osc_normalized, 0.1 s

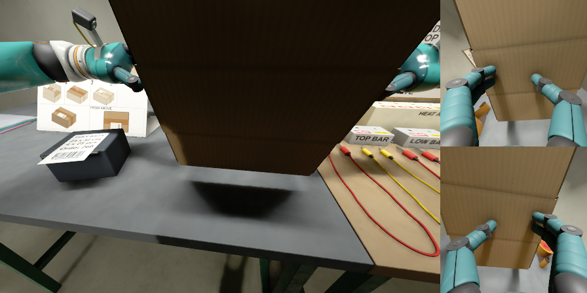R 511 -156 226, 2 100 0, 88 -1 48, 60, tips 0 -38 145, 12 39 147, -12 39 147. L 516 144 226, 2 -100 -1, -89 -1 -46, 60, tips 0 39 145, 12 -37 147, -12 -40 147. Base. Head 7 32. Camera 197 10 250, 84 10 -53, 11 -99 0

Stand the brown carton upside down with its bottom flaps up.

[0.000, -0.002, -0.004, -0.007, 0.091, 0.001, -0.01, 0.000, 0.000, 0.000, 0.000, 0.000, 0.000, 0.000, 0.000, 0.000, 0.005, 0.003, 0.006, -0.003, 0.090, -0.006, -0.03, 0.000, 0.000, 0.000, 0.000, 0.000, 0.000, 0.000, 0.000, 0.000, 0.000, 0.000, 0.000, 0.000, 0.000]
